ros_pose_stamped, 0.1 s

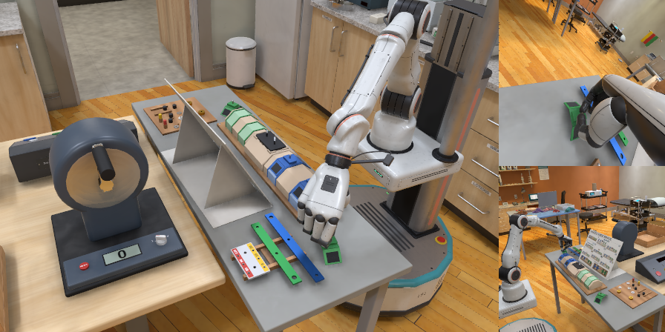R 598 396 37, -1 0 -100, 77 64 -1, 0, tips 24 54 155, 26 79 157, 9 62 105, -14 57 93, -30 55 84. Base. Camera 1107 1013 825, -34 -73 -59, -91 41 2
pose: {position: {x: 0.5982, y: 0.3956, z: 0.0369}, orientation: {x: -0.425, y: -0.905, z: 0.001, w: 0.004}}
gripper: {position: 0.0000}
thumb: {thumb_x: 0.0244, thumb_y: 0.0540, thumb_z: 0.1548}
index: {index_x: 0.0261, index_y: 0.0785, index_z: 0.1569}
middle: {middle_x: 0.0092, middle_y: 0.0621, middle_z: 0.1050}
ring: {ring_x: -0.0137, ring_y: 0.0570, ring_z: 0.0931}
little: {little_x: -0.0305, little_y: 0.0554, little_z: 0.0841}
base: {forward: 0.0000, left: 0.0000, turn_left: 0.000}

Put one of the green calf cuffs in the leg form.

pose: {position: {x: 0.5981, y: 0.3956, z: 0.0366}, orientation: {x: -0.425, y: -0.905, z: 0.001, w: 0.005}}
thumb: {thumb_x: 0.0254, thumb_y: 0.0602, thumb_z: 0.1512}
index: {index_x: 0.0270, index_y: 0.0724, index_z: 0.1534}
middle: {middle_x: 0.0092, middle_y: 0.0617, middle_z: 0.0997}
ring: {ring_x: -0.0138, ring_y: 0.0571, ring_z: 0.0890}
little: {little_x: -0.0295, little_y: 0.0564, little_z: 0.0802}
base: {forward: 0.0001, left: 0.0000, turn_left: 0.000}
